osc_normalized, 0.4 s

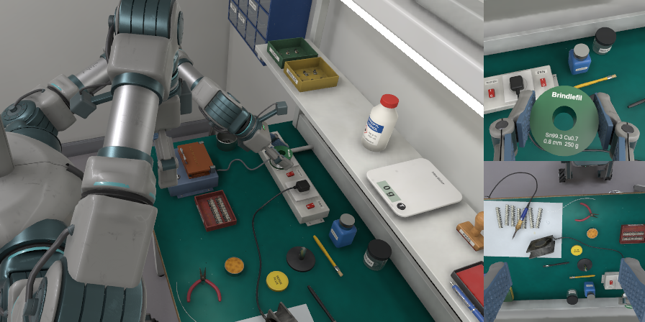R 259 -179 1353, 0 0 -100, 0 100 0, 96. L 617 43 1071, 72 -19 -67, -26 -97 0, 54. Base. Camera 173 -656 1812, 31 66 -69, 93 -36 8

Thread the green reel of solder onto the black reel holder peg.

[0.000, 0.000, 0.000, 0.000, 0.000, 0.000, -1.00, -0.052, -0.232, -0.570, 0.005, -0.003, -0.212, 0.07, 0.000, 0.000, 0.000]
